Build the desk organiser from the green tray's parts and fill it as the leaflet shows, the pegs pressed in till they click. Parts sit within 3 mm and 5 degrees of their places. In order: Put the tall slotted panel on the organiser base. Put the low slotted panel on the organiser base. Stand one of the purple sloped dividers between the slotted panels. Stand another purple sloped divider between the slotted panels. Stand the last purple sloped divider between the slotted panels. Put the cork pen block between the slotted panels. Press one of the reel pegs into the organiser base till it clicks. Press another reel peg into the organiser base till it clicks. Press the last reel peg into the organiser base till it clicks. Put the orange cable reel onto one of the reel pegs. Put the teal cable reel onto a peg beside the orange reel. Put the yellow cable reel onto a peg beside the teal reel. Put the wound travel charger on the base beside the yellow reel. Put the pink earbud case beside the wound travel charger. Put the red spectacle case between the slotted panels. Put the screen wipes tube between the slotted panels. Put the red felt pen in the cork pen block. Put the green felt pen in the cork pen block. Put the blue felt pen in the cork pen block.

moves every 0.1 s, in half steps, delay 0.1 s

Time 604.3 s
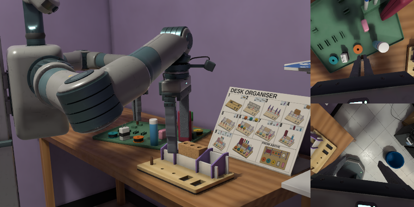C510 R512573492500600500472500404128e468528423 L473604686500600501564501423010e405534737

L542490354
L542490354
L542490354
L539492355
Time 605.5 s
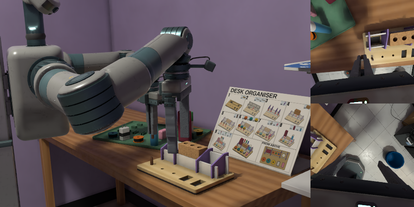C510 R512573492500600500472500404128e468529423 L492603620499600501564501424010e463535699

L531532384
L529538400
L524546417
L516554436
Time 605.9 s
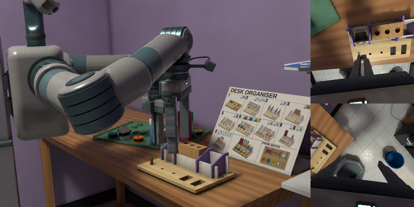C510 R512573492500600500472500404128e468529423 L497607601499600501564501423010e474538682

L511560455
L506562473
L502550484
L500536494
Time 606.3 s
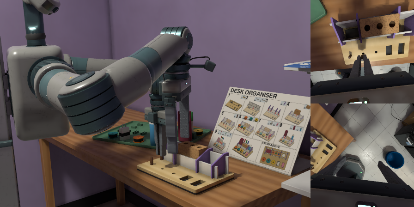C510 R512573492500600500472500404128e468529423 L499616593500600501564501424010e477544674

L499522498
L498512501
hold
L498502501
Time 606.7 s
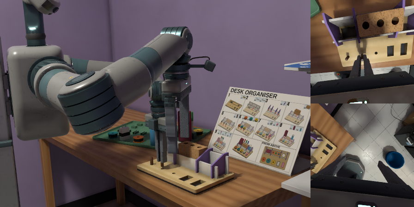C510 R512573492500600500472500404128e468529423 L500621592500600500564500423010e477548673

hold
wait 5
L499500502
hold
L499504502
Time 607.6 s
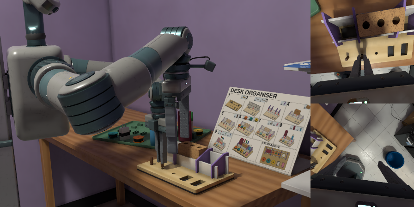C510 R512573492500600500472500404128e468529423 L500621592500600500564500423010e477548673

L498506501
L498508501
L498510501
L498510501e501500496
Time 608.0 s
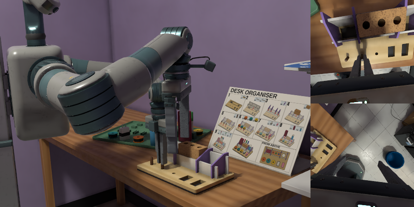C510 R512573492500600500472500404128e468529423 L500623592500600500564500423010e477549673

L498512501
hold
L498506499
hold
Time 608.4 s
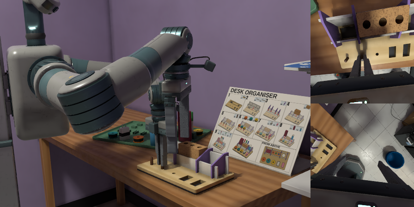C510 R512573492500600500472500404128e468528423 L500624592500600500564500423010e477549673

hold
hold
L498508499
L498514499
L498516499
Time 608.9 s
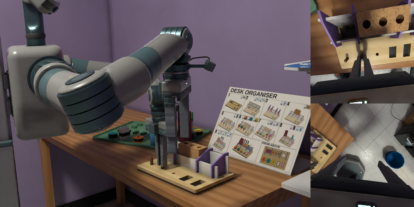C510 R512573492500600500472500404128e468528423 L500625592500600501564500423010e477549673

L498518499
L498518501
L498516501
hold
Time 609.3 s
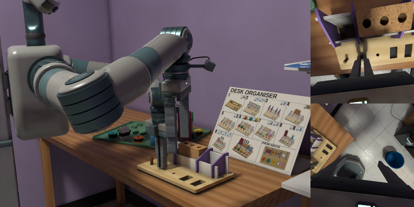C510 R512573492500600500472500404128e468528423 L500626592500600501564500423010e477550673

hold
L498506499
L498500499
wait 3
L498498501
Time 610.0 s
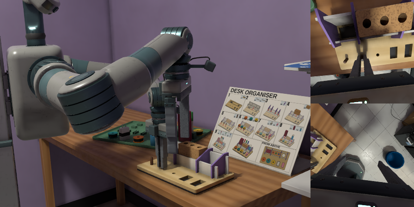C510 R512573492500600500472500404128e468528423 L500626592500600501564500423010e477550673

hold
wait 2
L498498501500500500519
hold
hold
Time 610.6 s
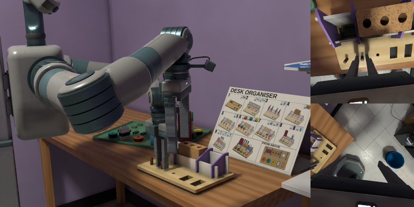C510 R512573492500600500472500404128e468528423 L500626592500600500564500423029e476550673

hold
L498490501
L499468502
L501440511
L505410526
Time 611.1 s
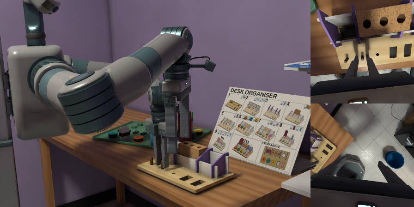C510 R512573492500600500472500404128e468528423 L500624592500600500564500423029e477550673

L507392548
L515386573
L519394595
L524406613
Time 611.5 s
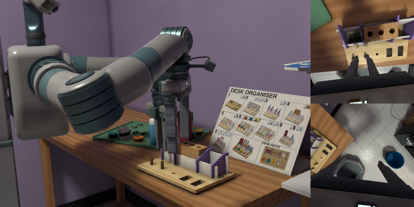C510 R512573492500600500472500404128e468528423 L502609599500600500564500423029e475541679

L526420626e451446586
L528434635e445456584
L530444642e438464586
L531454646e438474580
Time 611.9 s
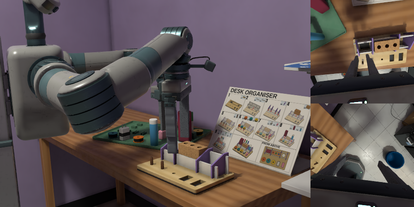C510 R512573492500600500472500404128e468528423 L506597618500600500564500423029e468532692

L531462648e437478574
L531470648
L532474651
L532478651
